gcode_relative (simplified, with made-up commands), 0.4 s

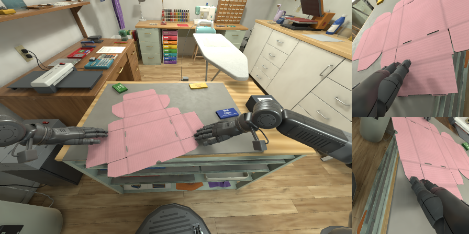R 374 -249 13, -7 -12 -99, 47 87 -14, 29, tips 55 104 74, 27 143 97, 4 153 102, -18 145 97, -39 121 88. L 429 317 13, -9 11 -99, -64 75 14, 29, tips 55 -104 75, 27 -143 97, 4 -154 101, -18 -145 97, -40 -121 88. Base. Head -9 39. Camera 155 -13 467, 66 -12 -74, -16 -99 3

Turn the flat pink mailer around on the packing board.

T1 G91 G1 X48.8 Y6.4 Z0.0 A0.0 B-0.1 C-3.0 S29.4
T2 G91 G1 X-51.6 Y7.9 Z-0.1 A0.1 B0.1 C-2.3 S29.3
T2 M100 (middle) 1.1 1.4 1.8
